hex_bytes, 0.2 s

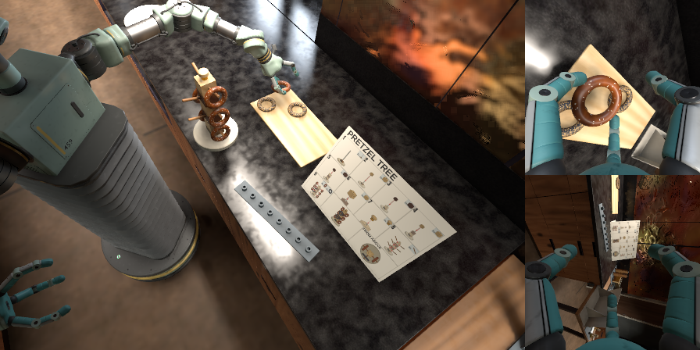R -480 721 113, 80 30 51, 50 -81 -30, 112, tips 0 -64 147, 56 32 147, -56 31 147. L 102 885 967, 55 84 2, 80 -53 29, 92, tips 0 60 146, 46 -22 147, -45 -22 147. Base. Camera 1888, 1 87 50, 100 -1 0

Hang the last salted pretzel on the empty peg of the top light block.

7FF7FE7FB8008008003678008008008008008008008008007F276D6D792B7F05B3751800800800800800800800800800800800800
